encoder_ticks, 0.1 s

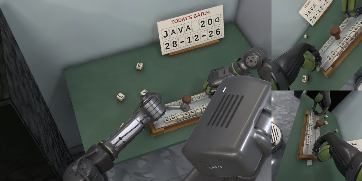R joints -31 42 39 120 78 -80 -42, 289 -405 63, -1 -1 -100, 77 64 -2, 19, tips 16 30 123, 24 63 124, 6 66 125, -10 40 60, -21 40 55. L joints 66 -2 -90 89 38 -65 50, 406 -193 64, 1 1 -100, -68 73 0, 20, tips 16 -30 124, 23 -65 125, 7 -65 125, -10 -40 61, -21 -40 55. Torso joints 432. Base. Camera -29 304 1130, 43 -40 -81, -73 -68 -5
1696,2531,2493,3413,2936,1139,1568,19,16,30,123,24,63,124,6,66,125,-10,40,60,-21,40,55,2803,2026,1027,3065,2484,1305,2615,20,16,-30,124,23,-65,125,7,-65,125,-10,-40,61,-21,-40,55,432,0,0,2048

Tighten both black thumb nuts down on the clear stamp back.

1690,2512,2499,3440,2889,1154,1636,4,18,56,113,22,52,120,5,51,119,-10,41,58,-21,40,54,2814,2034,1026,3055,2533,1349,2533,5,19,-63,109,21,-48,119,5,-48,117,-10,-40,58,-21,-40,53,432,0,0,2048
